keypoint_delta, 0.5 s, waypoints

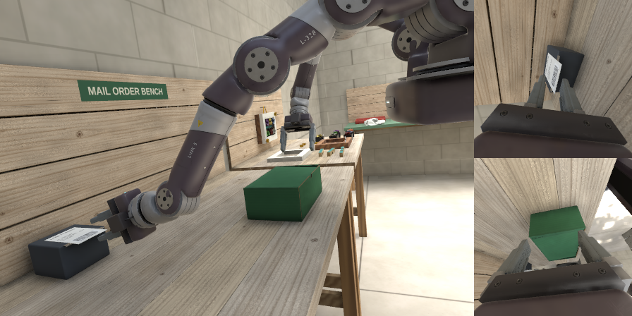R 198 151 1083, -23 85 -47, 90 0 -44, 94. L -321 205 628, -87 29 40, 27 96 -12, 30. Base. Camera 301, -2 15 99, 99 13 0

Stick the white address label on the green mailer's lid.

R500500500 L473518514495491502499489500 B500500500
